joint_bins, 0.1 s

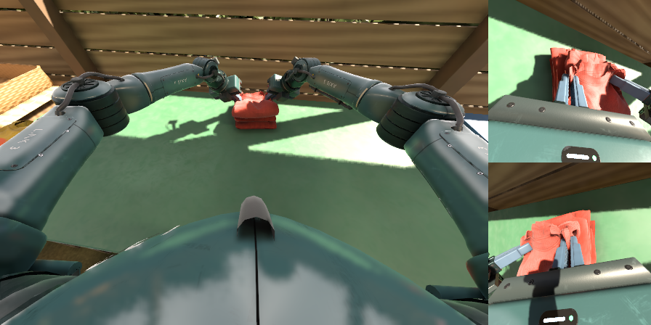R joints 84 14 -89 43 -85 43 -160, 734 -68 77, 53 42 -74, 21 -91 -36, 6. L joints 85 15 -94 47 -86 41 -153, 726 63 74, 54 -39 -75, -18 -92 36, 6. Torso joints 316. Base. Head 3 52. Camera 104 4 437, 62 3 -78, 5 -100 0

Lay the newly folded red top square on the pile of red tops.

128 128 129 127 129 130 127 5 128 128 128 127 129 129 127 6 128 128 128 128 128 128
